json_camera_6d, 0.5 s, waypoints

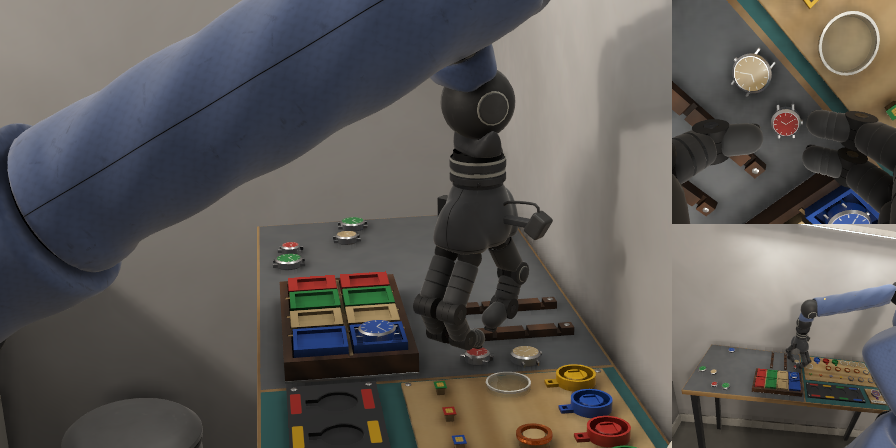R 158 123 1249, 4 95 31, -67 26 -70, 31, tips 0 -28 159, 15 26 160, -15 26 160. Base. Camera 550, -5 -95 -32
{"arm": {"position": [0.158, 0.123, 1.249], "rotation": [0.744, 0.180, -0.643, -0.667, 0.258, -0.699], "gripper": 0.031, "thumb": [0.000, -0.028, 0.159], "index": [0.015, 0.026, 0.160], "middle": [-0.015, 0.026, 0.160]}, "base": [0.000, 0.000, 0.000]}

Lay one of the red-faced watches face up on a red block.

{"arm": {"position": [0.160, 0.145, 1.256], "rotation": [0.744, 0.181, -0.644, -0.667, 0.260, -0.698], "gripper": 0.032, "thumb": [0.000, -0.028, 0.158], "index": [0.015, 0.026, 0.160], "middle": [-0.015, 0.026, 0.160]}, "base": [0.000, 0.000, 0.000]}
